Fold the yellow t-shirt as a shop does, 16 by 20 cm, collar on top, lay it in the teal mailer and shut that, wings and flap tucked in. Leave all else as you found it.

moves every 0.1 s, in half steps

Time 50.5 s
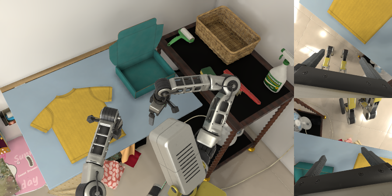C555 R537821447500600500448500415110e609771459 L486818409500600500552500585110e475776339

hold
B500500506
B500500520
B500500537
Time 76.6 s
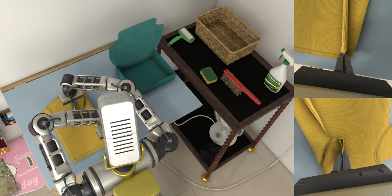C555 R431862479500600500417500445003e501798466 L480863435500600500584500555004e418784407

R492502494
R491500496 L498502499
R491500496
R489500494500500500512 L498502499500500500510
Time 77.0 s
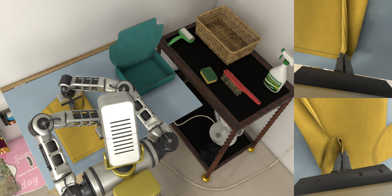C555 R429862478500600500417500445003e499798465 L480863435500600500584500555004e418784407

R489500494 L495500496
R489500494500500500523 L491500496500500500515
R490502493 L489500494
R490502493500500500535 L490500493500500500510
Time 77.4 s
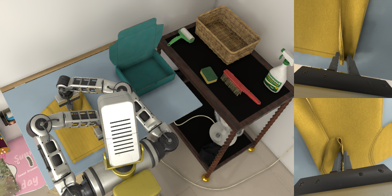C555 R427862477500600500417500445021e497799463 L478863433500600500584500555034e416784406

R490500493 L492500494
R489500492500500500513 L491500496500500500510
R488500493 L489500494
R489500494500500500511 L490500493500500500510
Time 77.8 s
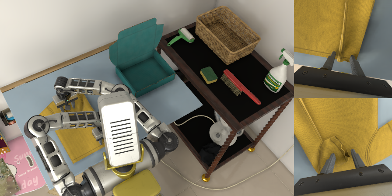C555 R424862475500600500417500445060e495801461 L476863432500600500584500555054e414784404

R490500493 L490500493
R490500493 L492500494
L495500496
R498500499
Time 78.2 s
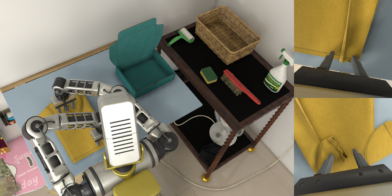C555 R423862474500600500417500445060e493801459 L475863431500600500584500555054e413784403

hold
hold
R503474500500500500497 L496474499500500500497
R506448499500500500496 L491450496
R508446499 L486448495500500500497
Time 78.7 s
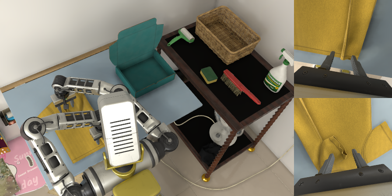C555 R423858474500600500417500445056e494798459 L474859431500600500584500555051e411782401

R508462499 L482462494
R514476501 L473476492
R520486503500500500496 L462486487e474492468
R527492508 L452490481
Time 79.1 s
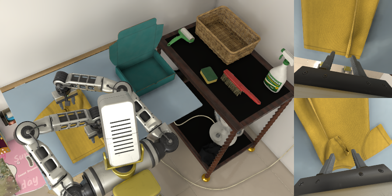C555 R426851474500600500417500445052e497794461 L468851429500600500584500555050e406779394

R532492511 L441492476500500500497
R534492511 L429494472
R537494510500500500496e537478518 L421494469
R536496509 L416494469
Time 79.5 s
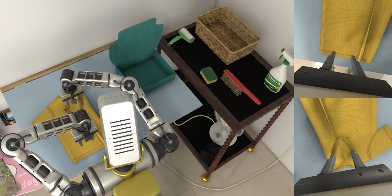C555 R434849476500600500417500445048e505790465 L453850423500600501584499555047e395782381

R534496505 L413496470e454520418
R528498499 L411498469e461522416
R524500491500500500496 L413496473499500502497e465528419
R521500478 L417498478e474530428
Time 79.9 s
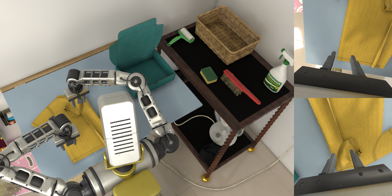C555 R440849476500600500417500445044e512787468 L433849416501600500584499555044e385788362

R521500466 L422498484e481528438
R525500449 L430498490e487524453
R529500434498500499497 L438498499e492516467
R532502424 L444500511
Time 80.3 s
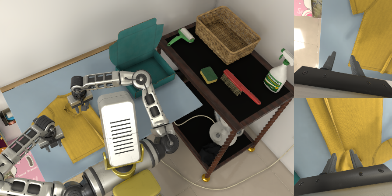C555 R446849465500600500417500445041e517782469 L417848414500600500584500555044e382793351

R532502417 L444502521500498500497
R531502416 L442502531
R528504416500500500497 L438502539
R521504421e494476481 L441502546
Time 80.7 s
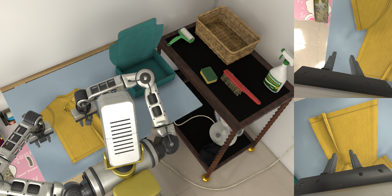C555 R452849449500600500417500445038e520777467 L406849419501600500583499555041e381796352

R514504428e487478478 L443502550
R503506435498500499500e480486477 L449504552
R494510438 L456506552
R485514436 L466510549
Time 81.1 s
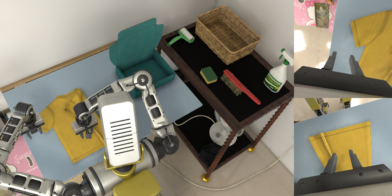C555 R454851432500600500417500445038e515774461 L393850431501600500583500555041e382796360

R476518435 L473514550
R467522433 L482522551
R460524433500500500497 L489528554e513500552
R455528434500500500497 L495532556e515504554
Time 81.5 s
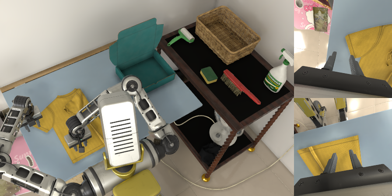C555 R448855419500600500417501445038e503775453 L389854441501600500583500555041e384797371

R454526438 L499532552
R472516461 L502522531
hold
R500500500
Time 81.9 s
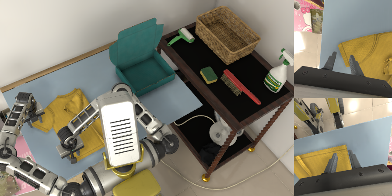C555 R441859408501600500417501445035e495778447 L389859450501600500583500555041e386799378

L500500500
hold
hold
hold
R498512499 L498512499
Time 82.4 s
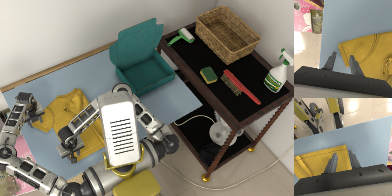C555 R440859408500600500417500445035e495778447 L389859450500600500583500555041e386799378

R498526499 L498526499
R498526499 L500528500
R498520499 L502520501
R497514500 L500514500
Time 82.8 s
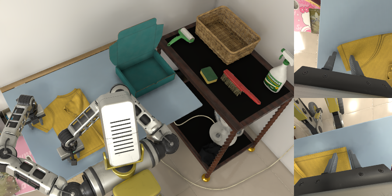C555 R440864408500600500417500445035e493781447 L388864450500600500583500556041e385801378

R497510500 L500510500
R500506500 L500506500
R500504500 L500504500
R500504500 L500504500
R500504500500500500496 L500504500500500500494
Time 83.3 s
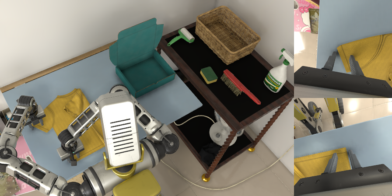C555 R440865408500600500417500445035e493781447 L388865450500600500583500556041e385802378

R502504501 L502504501
R503504502500500500494e504494498 L503504502499500502495
R506504502500500500494 L505504504
R506504502500500500493 L505504504500500500493
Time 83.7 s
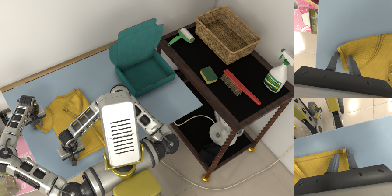C555 R440865408500600501417501445025e493780446 L389865450500600500583500555030e386802379

R505504504 L505504504
R505504504500500500497 L506504502500500500496
R506504505 L506504502
R506504505500500500495 L505504504498500499495
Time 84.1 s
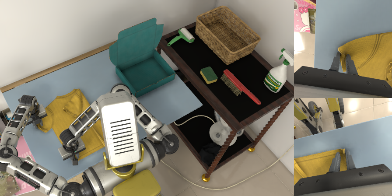C555 R441865409500600501417500445017e494780447 L390865451500600501583500555019e386802379

R506504505 L506504505
R505504504500500500497 L505504504500500500496
R506504505 L505504504
R506504505500500500497 L505504504499500502497
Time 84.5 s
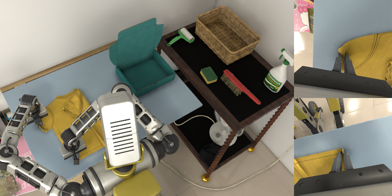C555 R442865410500600501416500445009e495779448 L391865452500600501583500556010e386802380

R506504505 L506504505
R505504504 L505504504500500500503
L504504501
R503504502
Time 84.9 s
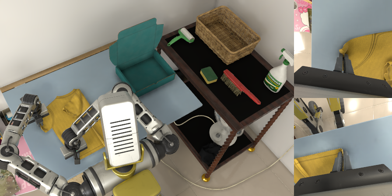C555 R443865410499600500416500445005e495779448 L392865452500600500583500556005e386801381

L502504501
L502504501498500499495
hold
hold
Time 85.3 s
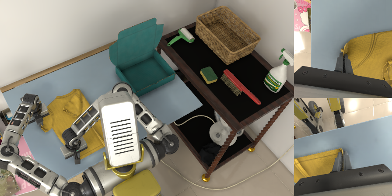C555 R443865410500600501416500445005e496779449 L392865452500600500583500556003e387802381

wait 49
R502500501 L502494501
R503494502 L502482501
R503492502 L503474502
R502492501 L505474504
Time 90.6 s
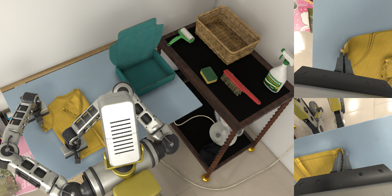C555 R444864410500600500416500445005e496779449 L393862453500600500583500555003e387800381

R502492501 L508474506
R503490502 L511472508
R506490502 L514472511
R508490503 L518472513
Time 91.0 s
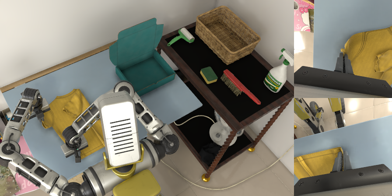C555 R444863411500600501416500445005e497778449 L395857454500600500583500556003e388798383

R508490506 L522470514
R508490506 L527472518
R510490507 L530474520e519482522
R511492508 L533476522e520482523
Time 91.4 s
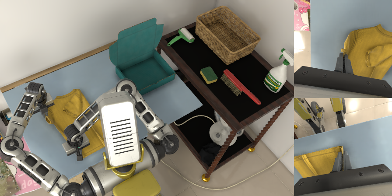C555 R446860412500600501416500445005e500776451 L401850458500600500583500556003e392795387

R514492508 L535478526e522488527
R514494508 L537482528e524490528
R516494509 L541486528
R514496511 L543490530
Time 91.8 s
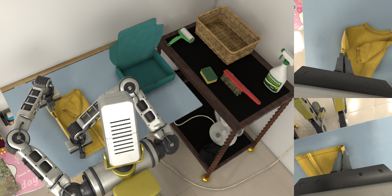C555 R449858414500600500416500445005e503775453 L409846464500600500583500556003e397792393

R514498511 L543496530
R514498511 L541500528
R514500508 L541504528
R514502508 L540508527
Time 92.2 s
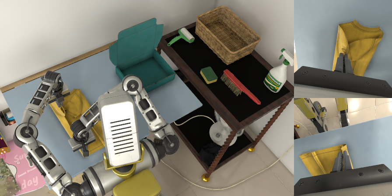C555 R452858416500600500416500445005e506774455 L417845470500600499583500556003e403792400

R513502510 L536512525
R511504508 L534514525
R510506507 L530518523
R509506504 L527522518
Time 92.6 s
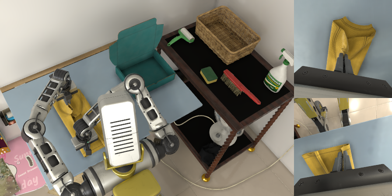C555 R455859418500600501416500445005e508774457 L426848475500600500583500556003e409794406

R509508504 L522524514
R506508505 L519524514
R505508504 L516524512
R505508504e501498498 L511524508
